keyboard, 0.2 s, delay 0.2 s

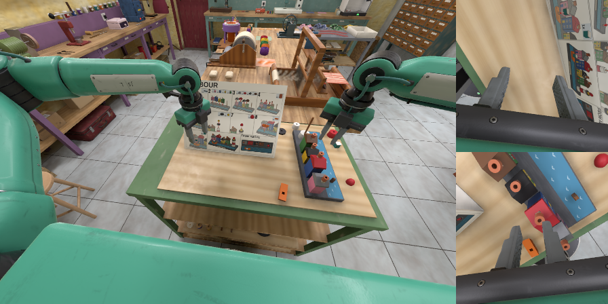R 329 353 358, -2 100 0, 80 1 -60, 27. L -109 385 409, 0 100 0, 61 0 79, 57. Base. Camera 555, 0 76 65, 100 0 0

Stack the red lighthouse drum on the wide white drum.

R> d5 r15 w6
